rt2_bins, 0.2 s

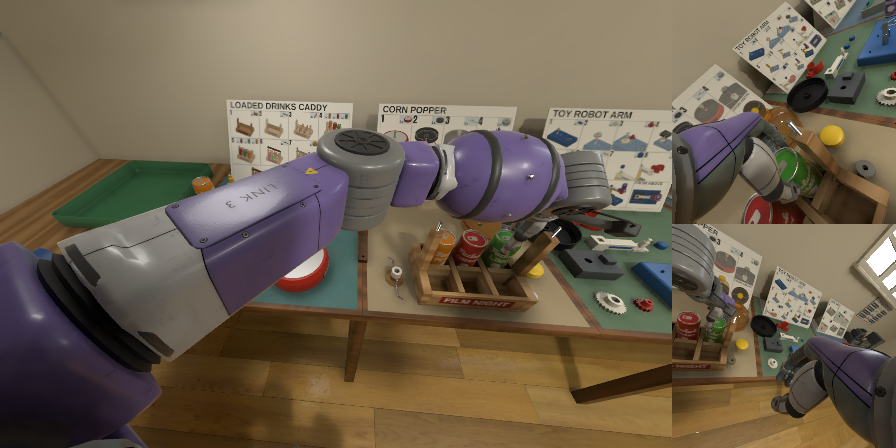R 449 -319 266, 0 0 -100, 98 -17 0, 22, tips 15 28 125, 23 65 125, 6 65 125, -10 40 66. L 646 -129 118, 0 3 -100, -99 10 0, 46, tips 15 -14 124, 24 -76 125, 5 -75 125, -10 -43 55. Base. Head 29 44. Camera 174 40 483, 63 35 -69, 49 -87 0

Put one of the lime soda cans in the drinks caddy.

0 128 128 128 128 128 128 198 128 128 128 128 128 128 128 128 128 128 128 128 128 128 125 128 128 128 172 128 128 128 129 127 128 128 128 128 128 128 128 128 128 128 128 128
